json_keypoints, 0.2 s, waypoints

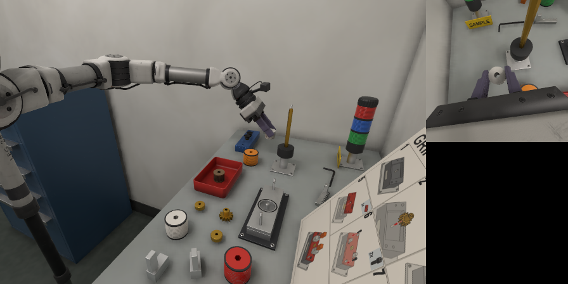R 901 212 100, 57 -34 -75, -51 -86 -1, 33. Base. Camera 594 -459 409, 14 89 -44, 99 -17 -2
{"arm": {"points": [832.4, 252.0, 189.7, 914.7, 234.4, 100.2, 887.9, 189.2, 99.9]}, "base": [0.0, 0.0, 0.000]}

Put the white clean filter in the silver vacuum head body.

{"arm": {"points": [772.2, 188.5, 198.8, 846.0, 157.1, 108.9, 835.6, 139.5, 108.9]}, "base": [-0.6, -0.4, 0.000]}
